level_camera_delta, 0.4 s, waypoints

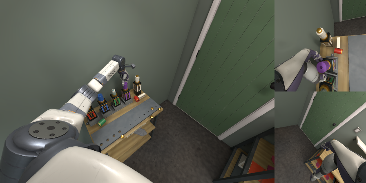R 586 373 -4, 0 100 0, 53 0 85, 96, tips 15 -12 123, 21 106 124, 4 106 125, -13 107 122, -28 104 102. L -107 533 646, -9 93 -36, -22 -38 -90, 48, tips 15 -15 124, 24 -78 126, 6 -78 125, -10 -40 66, -22 -39 59. Base. Head 32 44. Camera 765, 0 69 72, 100 0 0

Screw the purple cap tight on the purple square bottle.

R500500500 L499500498500398500501t500499500i500500500m500499500r500500500l501500499 B500500500
